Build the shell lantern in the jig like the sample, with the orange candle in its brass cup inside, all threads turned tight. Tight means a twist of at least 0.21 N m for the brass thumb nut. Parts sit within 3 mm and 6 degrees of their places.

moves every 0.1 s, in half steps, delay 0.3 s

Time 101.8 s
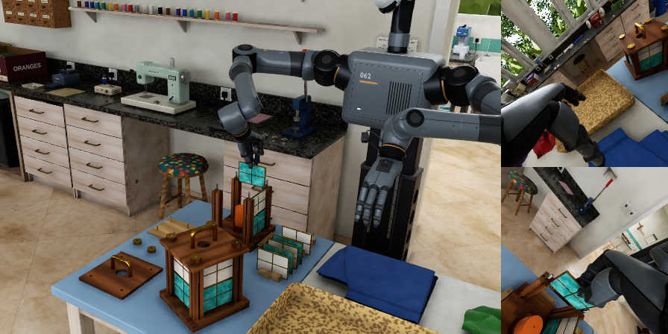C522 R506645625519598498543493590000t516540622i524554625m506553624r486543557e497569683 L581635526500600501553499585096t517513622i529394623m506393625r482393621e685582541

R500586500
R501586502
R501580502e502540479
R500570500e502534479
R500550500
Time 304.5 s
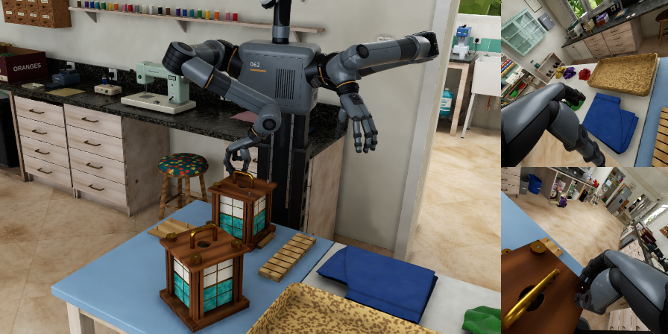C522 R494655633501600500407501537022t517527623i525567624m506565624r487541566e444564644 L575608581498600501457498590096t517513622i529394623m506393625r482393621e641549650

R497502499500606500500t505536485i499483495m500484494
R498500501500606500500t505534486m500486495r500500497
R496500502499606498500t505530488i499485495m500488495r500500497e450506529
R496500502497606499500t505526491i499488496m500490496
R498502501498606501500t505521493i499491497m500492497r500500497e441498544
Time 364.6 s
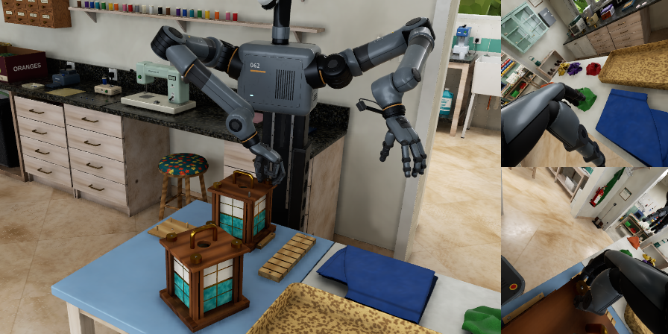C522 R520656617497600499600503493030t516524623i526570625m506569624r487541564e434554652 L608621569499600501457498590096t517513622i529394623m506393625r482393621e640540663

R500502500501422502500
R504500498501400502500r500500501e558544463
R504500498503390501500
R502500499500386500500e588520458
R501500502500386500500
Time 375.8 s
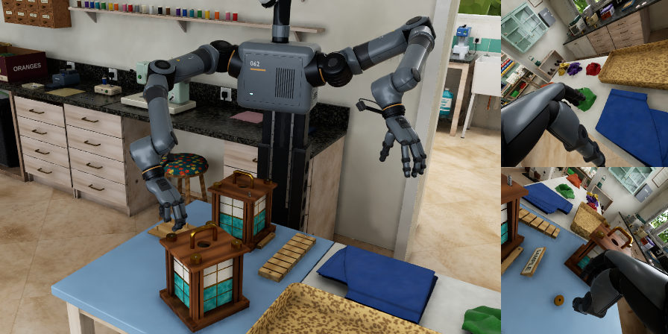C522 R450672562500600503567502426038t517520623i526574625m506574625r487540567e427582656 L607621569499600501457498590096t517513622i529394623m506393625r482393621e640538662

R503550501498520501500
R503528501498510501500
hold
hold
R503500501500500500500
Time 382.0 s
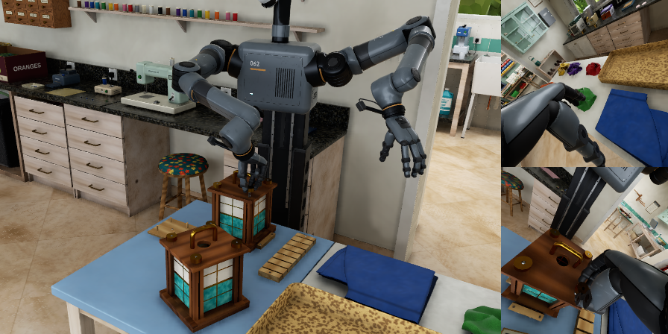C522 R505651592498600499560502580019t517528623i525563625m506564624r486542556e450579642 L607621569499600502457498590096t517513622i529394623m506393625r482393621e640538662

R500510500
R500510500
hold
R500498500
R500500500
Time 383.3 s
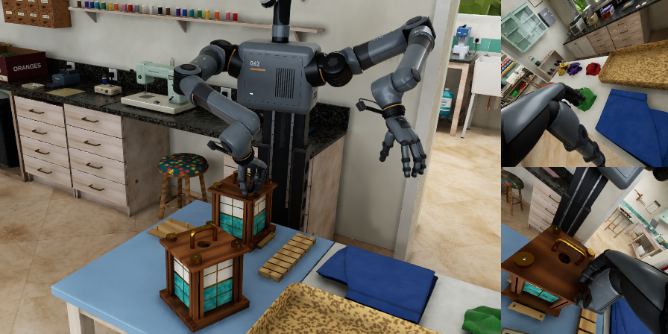C522 R505654592498600499564502577019t517527623i525563625m506563624r486542556e451581642 L607621569499600502457498590096t517513622i529394623m506393625r482393621e640538662

R500500500499598498500t501509498m500497499
R500502500500594500500t501507498i500497499e458434528 Le501500502
R500500500500576500500t502506499m500497499
R498500501499552498500i500498499r500500501e500436504
R497500499499538498500t502508498i500497499
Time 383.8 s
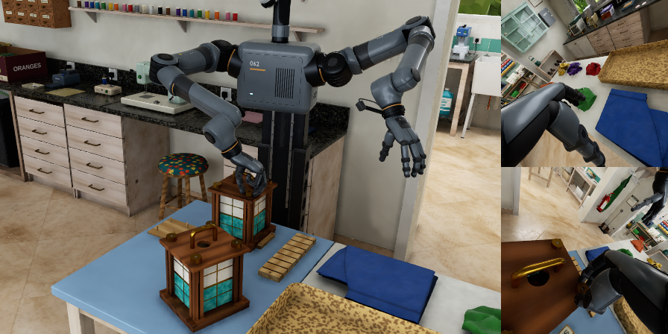C522 R505654592498600502600502493020t517527623i525563625m506564625r486542556e430575652 L607621569499600502457498590096t517513622i529394623m506393625r482393621e640538662

R497500499500536500500t501509498i500497499m500496499
R497500499501536502500i500496499e524446494
R501500502500536500500t500510498i500495499m500495498r500500499
R501502502500538500500m500494498
R498502501500540500500
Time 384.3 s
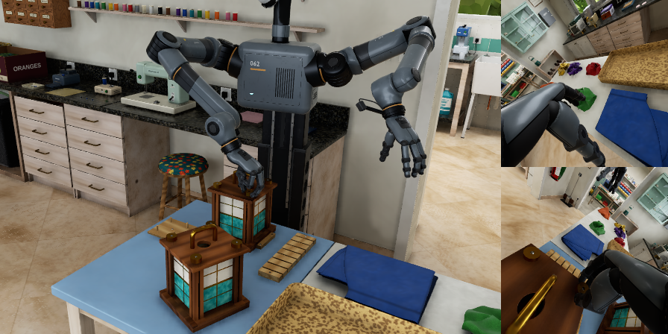C522 R505654592499600502586502449020t518528623i525564624m506564625r486542557e430557654 L607621569499600502457498590096t517513622i529394623m506393625r482393621e640539662

R498500501500540500500t503509498i500497499m500495498e469554519
R498502501500544500500t502507498m500496498
R500502500500568500500t502505499i500497499m500496499
R498502501500592500500r500500501e505564496
R498500501500604500500t501508498i500496499m500494498
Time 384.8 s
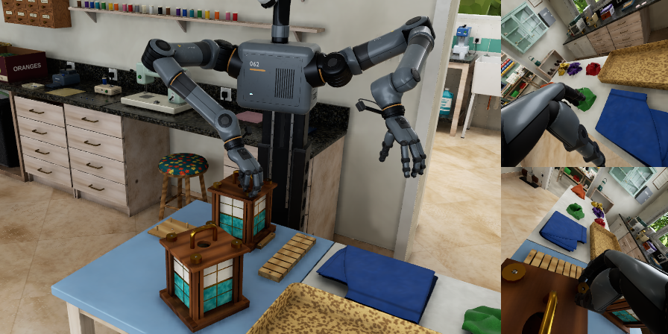C522 R505654592500600503562502422020t517528623i525563625m506565625r486542556e425564657 L607621569499600502457498590096t517513622i529394623m506393625r482393621e640539662

R498502501500606500500t501509498i500495499m500493498e546544466
R498502501501606502500t501508498
R498500501501606502500m500493498r500500499
R498500501501606502500m500494498e576542463
R499502503501598502500t500506499i500497499m500496498
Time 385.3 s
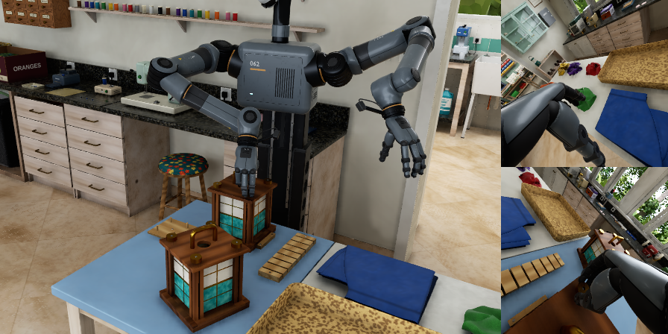C522 R505654592503600502478502402020t517528623i525564624m506565625r486542557e428579654 L607621569499600502457498590096t517513622i529394623m506393625r482393621e640539662

R500502504503560503500t500502500i500499500m500499500r500500501
R500500504503512503500t500499500i500501500m500501500r500500501
R499500503503458501500i500502500m500501500e469480510
R499502503501414502500t500498500i500502500m500502500
R497500503500394500500t500498500i500502500m500502500e425456534
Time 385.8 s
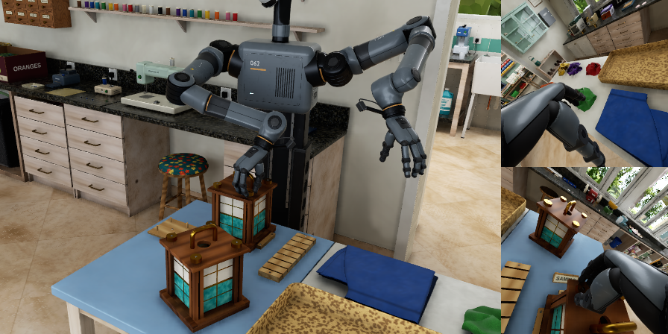C522 R505654591503600500417503444021t517527624i525564625m506565625r486542557e444589647 L607621569499600502457498590096t517513622i529394623m506393625r482393621e640538662

R497500503500388500500t500496500i500503500m500504500
R499498503500388500500t500498500i500503500m500503500e437454540
R500500500500388500500t500499500i500502500
R499498498500388500500i500502500m500502500r500499502e469442523
R499498498502394499500r500499505
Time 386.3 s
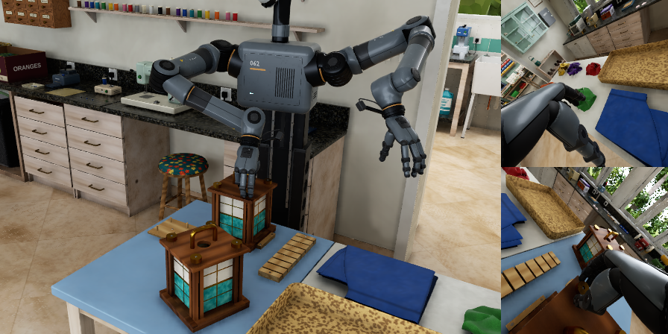C522 R505655592501600502489502401028t517524624i525568625m506569625r486542557e430580653 L607621569499600501457498590096t517513622i529394623m506393625r482393621e640538662

R498496496499424498500m500500499r500499505
R500496496498456496500t499500500r500499506
R500498500502470499500r500499505
R500498500500472500500
R499498498500472500500
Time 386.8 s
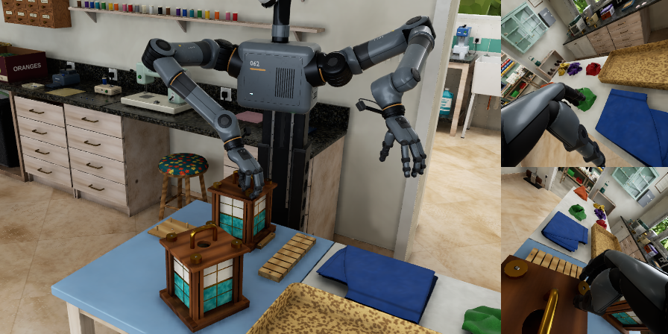C522 R505655592499600501570502429030t517524624i526570625m506570625r487541562e425564657 L607621569499600501457498590096t517513622i529394623m506393625r482393621e640538662

R497500497500474500500r500500501e548448480
R500500496499470503500
R503502501501458502500
R497500503502448499500
R495498502500446500500e484570503
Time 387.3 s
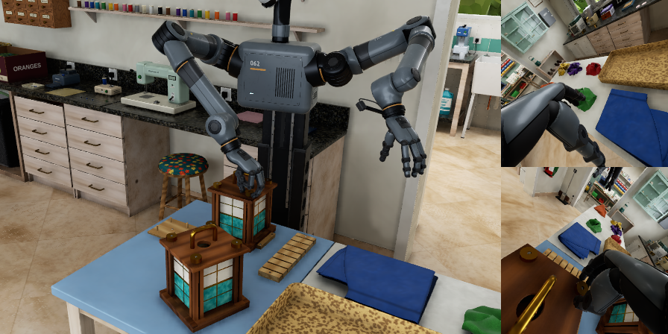C522 R505655592499600501587502450030t517523624i526570625m506570624r487540566e435549652 L608621569499600501457498590096t517513622i529394623m506393625r482393621e640538662

R498500501500434500500
R503500501500412500500e535564475
R504502500500396500500
R502502499500390500500e585536455
R500502500501388502500
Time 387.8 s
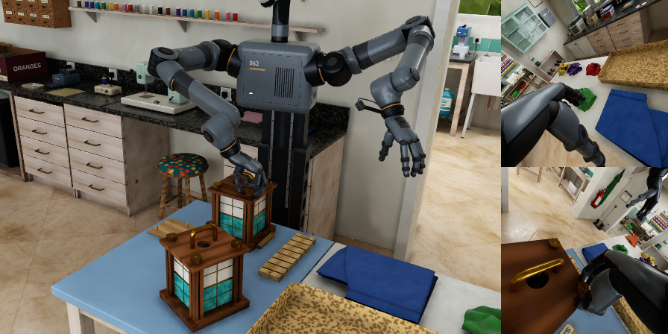C522 R505655592499600501600501503030t517523624i526570625m506570624r487540567e430569652 L607621569500600501457499590096t517513622i529394623m506393625r482393621e640538662

R499498498499388503500
R500498500499388503500t500502500i500499500e604504473
R500498500497388503500t501510498i500495499m500496499r500500499
R499500498497410503500t500504500i500495500m500496500r500500501
R499500498499454503500t500499500i500495500m500496500r500500501
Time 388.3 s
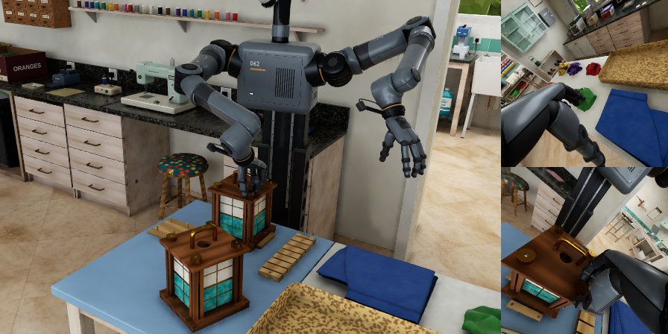C522 R505655592501600500547500588030t517523624i526570625m506570624r487540567e452580642 L607621569499600502457498590096t517513622i529394623m506393625r482393621e640538662

R498500501499508503500t499500500i500501500m500501500r500500501
R498500501497560503500t501515496i500494498m500495498r500500498e462494504
R497500499499594503500t503530489i499488495m500489495r500500497
R497500499501606502500t505538484i499483494m500484493e414490519
R499500503500606500500t506534486m500489495r500500497
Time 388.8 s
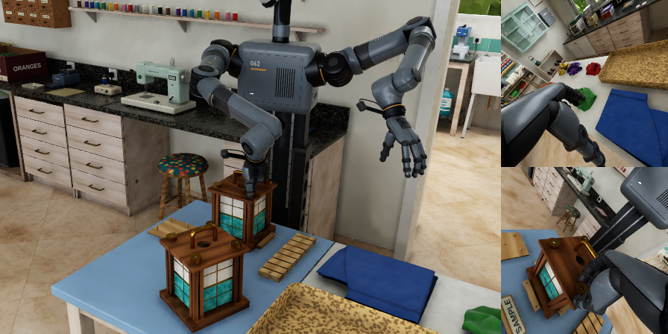C522 R506655592501600499510501600025t517525624i525566625m506567624r487540567e465581639 L608621569499600502457498590096t517513622i529394623m506393625r482393621e640538662

R497498503500608500500t507532487i499483494r500500497e398482537
R498498505500608500500t507529489i499484495m500490497r500500497
R500500504498608501500t508525491i499487496m500492497r500500497e415456545
R500500504500598500500t508521493i499490497m500494498r500500497
R500500504499582498500t507517495i499492498m500496499e467436524
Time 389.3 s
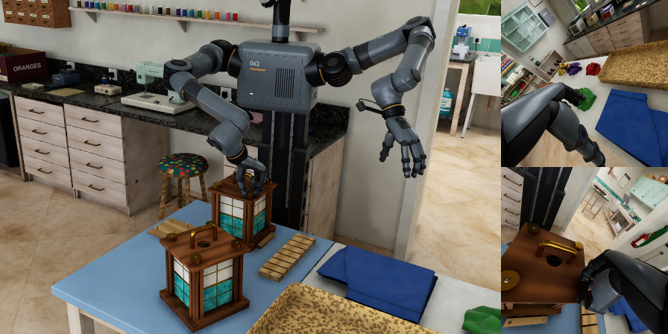C522 R505655592499600500589501546017t513530622i525565624m506562622r487540562e442578645 L607621569499600502457498590096t517513622i529394623m506393625r482393621e640538662

R502500504500570500500t506513496i499493498m500498499r500501497
R502500504500560500500t505510498i499494499m500499500
R502500505499544498500
R503500503497530499500t504512497i499492498r500501499
R502500504500524500500m500498499e536446492
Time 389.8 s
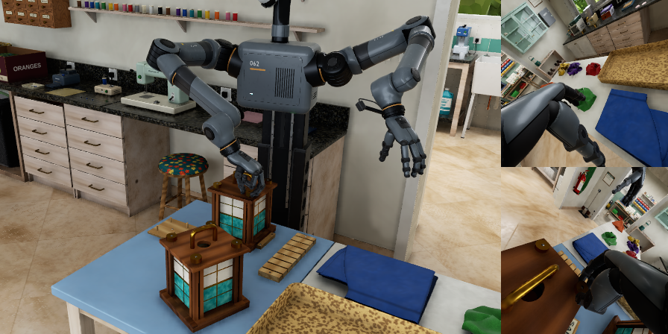C522 R505655592498600502594502467018t516529623i525566624m506562623r487541558e430563653 L607621569499600502457498590096t517513622i529394623m506393625r482393621e640538662

R502500505500520500500r500501499e501492502
R503500507500520500500t504512497m500499499
R503500507500522500500
R502500505500528500500
R503502507500554500500t505513497m500498500
